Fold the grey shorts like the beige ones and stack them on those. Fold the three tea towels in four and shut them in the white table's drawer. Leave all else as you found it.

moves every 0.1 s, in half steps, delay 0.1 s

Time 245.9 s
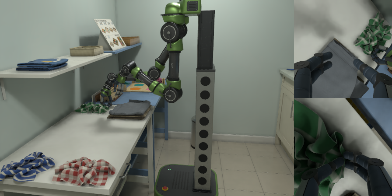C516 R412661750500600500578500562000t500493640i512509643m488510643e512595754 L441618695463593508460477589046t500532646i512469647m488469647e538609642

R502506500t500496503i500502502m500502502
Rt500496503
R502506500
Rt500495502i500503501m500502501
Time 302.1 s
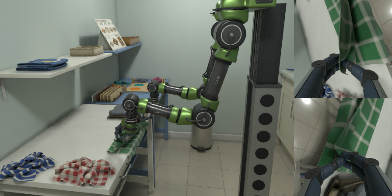C516 R489657658444579476427439469000t500497641i512505644m488506645e590607641 L457642562449570550549571450000t500504645i512498647m488495647e561605531

L453474519510500510500
L451482519508500510500
L449494518506500508500
L450508517506500506500
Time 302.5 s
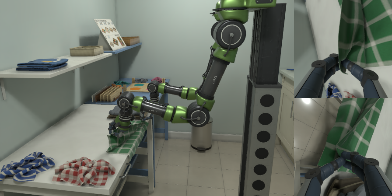C516 R489657658444579476428439469000t500497641i512505644m488506645e590607641 L449638565446565554546576454000t500504645i512498647m488495647e555603532

L466516511502500502500
L486522502
L512524492494500496500
L534526483492500492500
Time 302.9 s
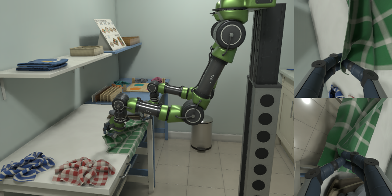C516 R489657658444579476427439469000t500497641i512505644m488506645e591607641 L443641567445563555545577455000t500504645i512498647m488495647e551602532

L545528477490500490500
L549528477490500490500
L549528477490500490500
L551530478490500490500
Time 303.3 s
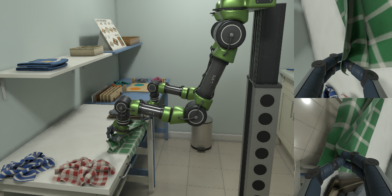C516 R489657658444579476427439469000t500497641i512505644m488506645e591607641 L450646563449569551549572451000t500504645i512498647m488495647e556604531

L549528479492500490500
L551530478492500490500
L547530479492500490500
L547532481490500492500
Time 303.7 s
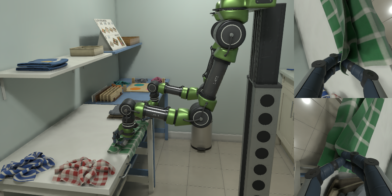C516 R489657658444579476427439469000t500497641i512505644m488506645e590607641 L459652560453574547553567447000t500504645i512498647m488495647e562605531

L540528483492500492500
L532524487494500494500
L518514491
hold
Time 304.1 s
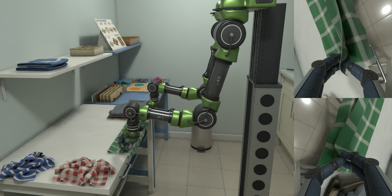C516 R489657658444579476428439469000t500497641i512505644m488506645e590607641 L465656557456578544556562445000t500504645i512498647m488495647e565606530

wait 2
L502498500
hold
R504500500 L506498500
R508500502 L514500498
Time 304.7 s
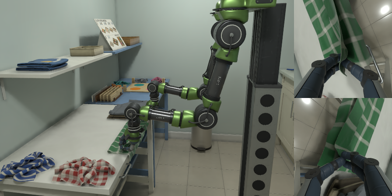C516 R489657658444579476427439469000t500497641i512505644m488506645e590607641 L465657557456579543556562444000t500504645i512498647m488495647e566606530

R510502502 L520500495
R512502502 L524500493
R510500500t500514492i500488494m500486493 L520500495t500477486i500519489m500519490
R504498498t500504498i500496498m500494497 L512498500t500490494i500507495m500509495
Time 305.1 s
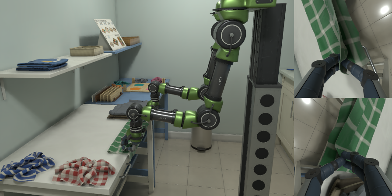C516 R490658658443579476428439469000t500497641i512505644m488506645e592607641 L469657556456579543556562445000t500504645i512498647m488495647e569607530

R500494498t500491503i500508502m500506501 L502496502t500504499i500495498m500498499
R496494498t500486504i500511502m500510502 L498494504t500513501i500487500m500490500
R496494496t500483504i500514502m500514502 L496494504t500510501i500491500m500493500
R496494496i500510501m500510501 L496492504t500514501i500486500m500488500
